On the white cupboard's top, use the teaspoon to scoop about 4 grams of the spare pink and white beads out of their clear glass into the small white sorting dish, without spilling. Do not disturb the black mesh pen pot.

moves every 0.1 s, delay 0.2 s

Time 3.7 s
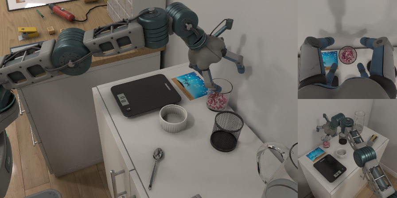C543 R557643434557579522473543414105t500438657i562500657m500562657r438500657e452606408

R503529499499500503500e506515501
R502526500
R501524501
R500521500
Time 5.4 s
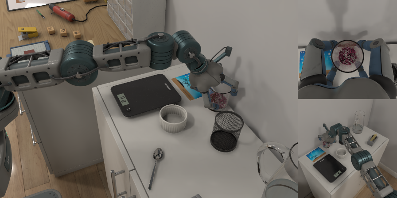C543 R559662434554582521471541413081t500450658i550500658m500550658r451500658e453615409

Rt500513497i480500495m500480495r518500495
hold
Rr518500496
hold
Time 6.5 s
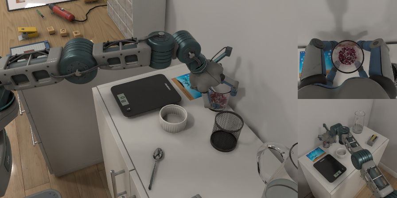C543 R559662434554582521471541413078t500452657i548500657m500549657r452500657e453609409

Re501475497
Re503478497
Re503479496
Re504479495
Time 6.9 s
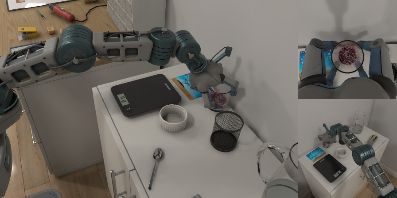C543 R559662434554582521471541413078t500453657i548500657m500549657r452500657e454600408

R499495500
R497488500
R494478502
R489472503
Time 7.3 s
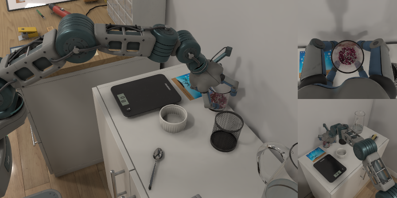C543 R559661434553582521471541413077t500453657i548500657m500549657r452500657e454593407

R480475504500499500500
R470485506500498500500
R459493508500497500500
R453497509499496500500
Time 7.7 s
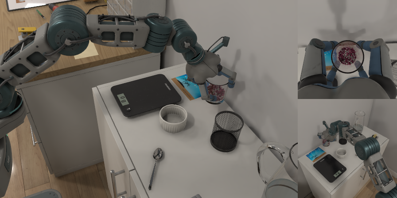C543 R552652435553582521472541413077t500453657i548500657m500549657r452500657e446585408

R449498508499496500500
R448499506500496501500
R448499503500496501500
R448499500500496501500
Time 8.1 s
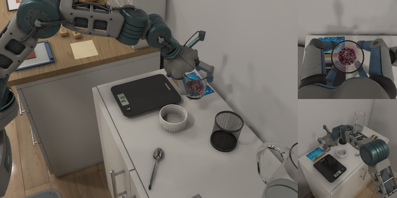C543 R530651439553581524478541412077t500453657i548500657m500549657r452500657e429575410

R448499497500496501500
R448500494499496501500
R452500493499496501500
R457500494500497501500
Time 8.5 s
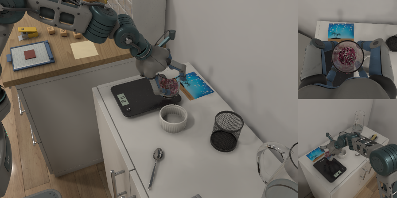C543 R511651439551581527482541411077t500453657i548500657m500549657r452500657e411567409

R465502494500497501500
R473505495
R482509497
R489512498
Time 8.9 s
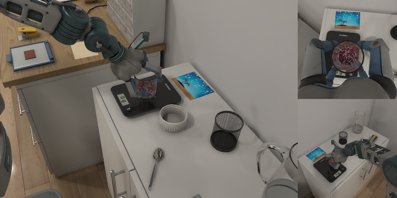C543 R493652436550582529486541410077t500453657i548500657m500549657r452500657e400563408

R494510499
R498505499
hold
hold
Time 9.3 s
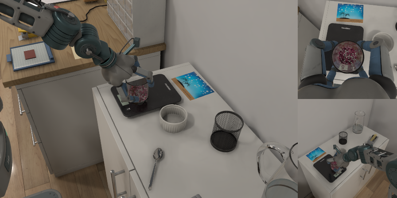C543 R490656436549582529486541410077t500453657i548500657m500549657r452500657e399563408

hold
hold
R500501500
R500503500
R499504500
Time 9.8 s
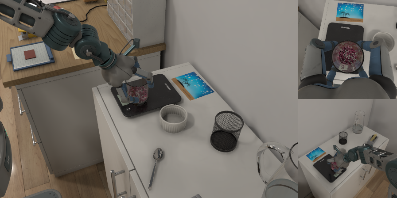C543 R490657436549582529486540410077t500453657i548500657m500549657r452500657e399563408

R499504500
R500499500
hold
R500499500
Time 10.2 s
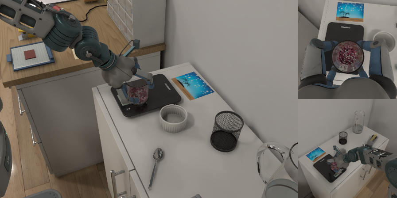C543 R490657436549582529486540410077t500453657i548500657m500549657r452500657e400563408

hold
hold
Rt500510498i482501496r518501496
Rt500489501i508500501m500508501r492500501
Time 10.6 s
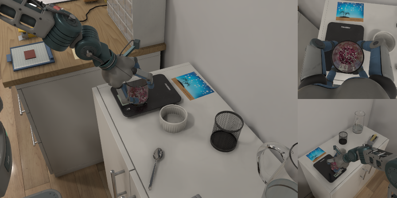C543 R490657436549582529486540410077t500453657i548500657m500549657r452500657e400563408

Rt500487501
Rt500487501
R500501500t500489499i508500500m500508500r492500500
Rt500495500i508500500m500506500r494500500
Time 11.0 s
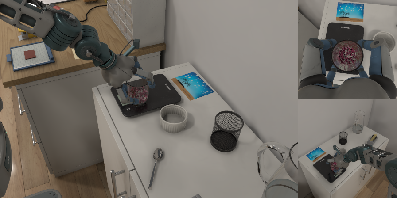C543 R490657436549582529486540410095t500441658i555500658m500555658r446500658e399563408

Rt500499500i508500500m500506499r494500499
Ri508500499
Rt500502500i508500499
Ri508500499r499500500
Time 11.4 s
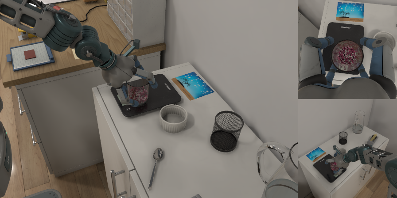C543 R490657436549582529486540410105t500437657i563500658m500561658r439500658e400563408

Ri508500499
Ri508500499
Ri508500499
Ri508500498
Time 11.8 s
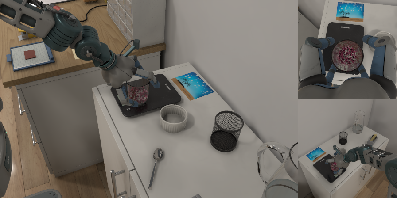C543 R490657436549582529486540410105t500438657i572500657m500562657r438500657e400563408

Ri508500498
R500495499i507500498
R500486499i505500499
R500473500i504500500
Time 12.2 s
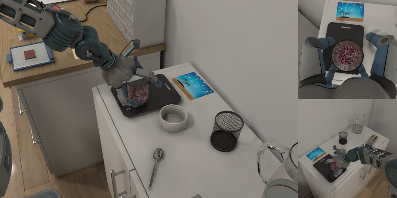C543 R490656436549582529486540410105t500438657i582500655m500562657r438500657e399563408

R500462500
R500460500i503500500
R500465500i503500500
R501476500i503500499
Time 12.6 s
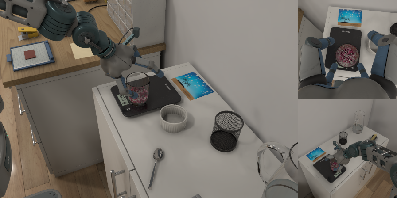C543 R490641436549582529486540410105t500438657i586500655m500562657r438500657e393560407

Ri503500499
R500498500i503500499
Ri502500500
hold
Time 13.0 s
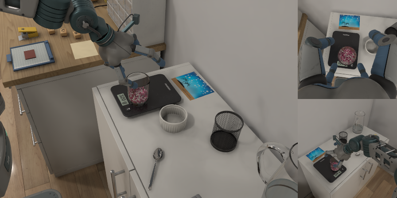C543 R490637436549582529486540410105t500438657i589500654m500562657r438500657e391560407

Rt500511500i497500502m500492500r508500500
Rt500506502i502500500m500496501r503500501
Rr503500502
Rt500504502i504500499m500497501r508500499
Rt500506501i504500499m500497501r508500499
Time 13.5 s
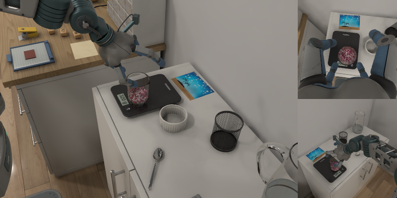C543 R490637436549582529486540410095t500444659i590500654m500558658r442500658e391560407

Rt500507501m500497501r508500499
Rt500507501i503500499m500497501r508500499
Rt500507501i503500499m500497501r508500499
Rt500508500m500497501r508500499
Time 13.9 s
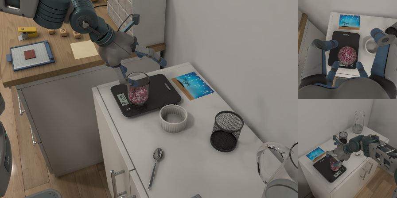C543 R490637436549582529486540410083t500453660i594500653m500554659r452500657e391560407

Rt500509500i502500500m500497502r508500499
Rt500509499i502500500m500497501r508500498
Rt500509499i502500500m500496501r508500498
Rt500509499i503500499m500494500r508500498
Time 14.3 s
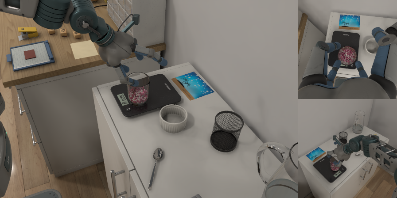C543 R490637436549582529486540410069t500464660i597500653m500551661r461500656e391560407

Rt500508499i503500499m500494500r507500498
R501500497499498500500t500508499i503500499m500494500r507500498
R502501491497495500500t500509498i503500499m500494500r507500497
R503502483494491501500m500494500r507500498
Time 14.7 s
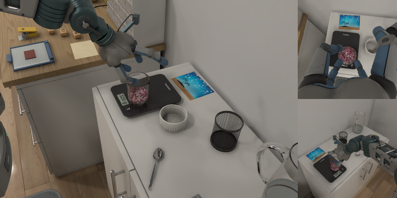C543 R490637435549582529488539409052t500474659i600500652m500545661r469500653e391560407

R504504475491487502500t500505499i503500499m500494500r506500498
R505505466488483503500m500494500r505500499
R507506458485479504500t500501500i503500499m500494499r505500498
R508507454483476504500i503500499m500494499r505500499
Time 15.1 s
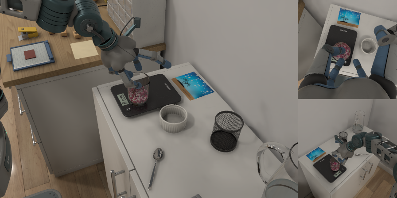C543 R491639423540588526506526404039t500480658i603500651m500538661r476500651e396560405

R508507453482474504500m500494499r505500499
R507508452482474504500i503500499m500495499r505500499
R508509451483474505500i503500499m500495500r505500499
R508512451484473506500i503500499m500495499r505500498
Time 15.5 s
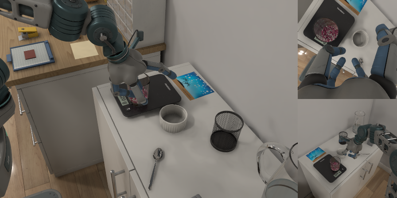C543 R494642403527595515541503409032t500480658i607500650m500531660r482500650e406561400

R508515451486472507500i503500498m500495499r505500498
R508517451487472508500i504500498m500494499r505500498e531512487
R508519451488472509500m500495499r505500498e533515487
R507520452489472510500m500495499r505500498
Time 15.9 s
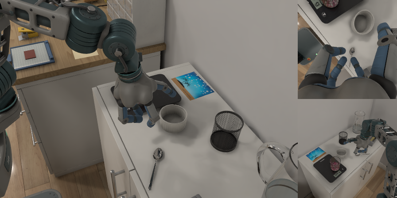C543 R497649382513599504574493433026t500480658i611500648m500525659r487500648e419565394

R507519453489473510500i503500498m500495499r505500498
R507517458490475509500r505500498
R506515465491479507500r505500498
R505512472492484505500r505500498
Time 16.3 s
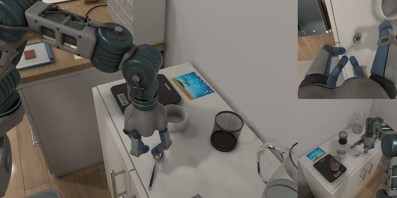C543 R500656363500600493594498465021t500480658i614500646m500520658r493500646e432570389

R503508480494488504500r505500498
R501504489496493502500r505500498
R501502495498497501500r505500497
Rr505500497
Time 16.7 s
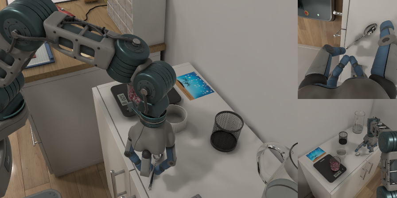C543 R501659356497599487598500479021t500480658i614500646m500520657r498500644e438573387

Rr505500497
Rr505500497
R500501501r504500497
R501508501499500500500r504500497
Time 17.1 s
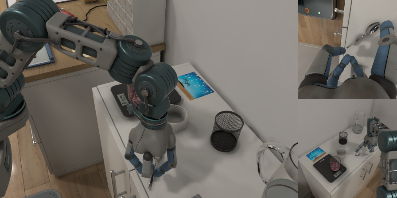C543 R501659356496599486598501480021t500480658i614500646m500520657r504500640e439573387

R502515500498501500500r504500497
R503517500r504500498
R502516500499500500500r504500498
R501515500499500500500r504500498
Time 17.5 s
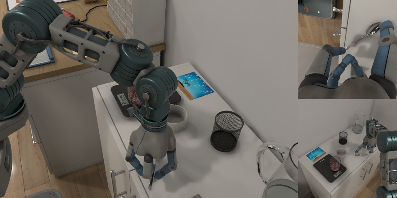C543 R502665356496599484598500479021t500480658i614500646m500520657r509500637e441575387

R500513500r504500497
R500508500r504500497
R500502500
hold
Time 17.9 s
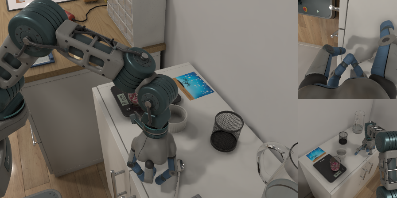C543 R502670356496598483598500479021t500480658i614500646m500520657r513500635e442576387

hold
hold
R504492497
R509485495500499500500
R518485490498498501500
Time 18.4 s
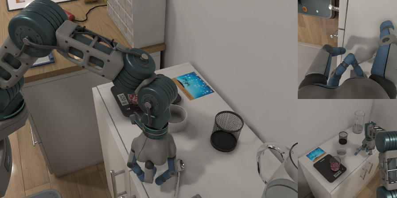C543 R503667355496598483598500479021t500480658i614500646m500520657r514500633e442576387

R525489487496496501500
R531493484495495501500
R530496484495495501500
R523502488496496501500
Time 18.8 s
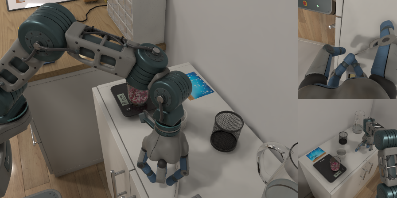C543 R513663349496597478599501484021t500480658i614500646m500520657r514500633e450579384

R514508493497497500500
R506506497
hold
hold
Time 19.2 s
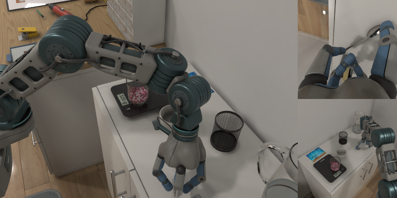C543 R519665347496597475599501488021t500480658i614500646m500520657r514500633e457583382

hold
R499501500
R500503499
R500504499
R501504498
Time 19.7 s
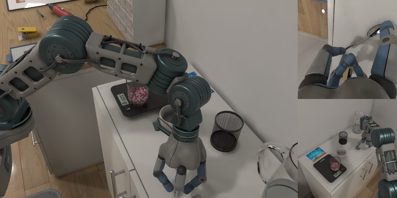C543 R519665346496597474599500488021t500480658i614500646m500520657r514500633e456583382

R500504499500501500500
R500504499
R500504500
R500503500
